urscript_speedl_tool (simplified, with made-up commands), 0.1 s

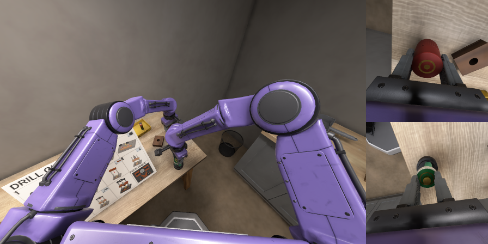R -25 598 279, 0 100 0, -56 0 83, 32. L -80 639 503, 0 100 0, -76 0 -66, 53. Base. Camera 685, 0 75 66, 100 0 0

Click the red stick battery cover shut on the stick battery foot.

right: speedl(in_tool([0.000, 0.000, 0.000, 0.00, 0.00, 0.00]), a=5)
right: rq_move(158)
left: speedl(in_tool([0.000, 0.000, 0.000, 0.00, 0.00, 0.00]), a=5)
left: rq_move(139)
set_base([0.000, 0.000, 0.00])
